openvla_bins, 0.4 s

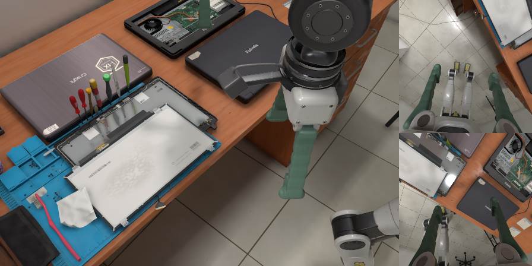R 10 -292 848, 0 61 79, -2 -79 61, 124. L 126 26 552, 0 61 79, -2 -79 61, 124. Camera 747, 0 -61 -79

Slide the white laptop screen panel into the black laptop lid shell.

112 159 118 122 106 121 222 128 128 128 128 128 128 255
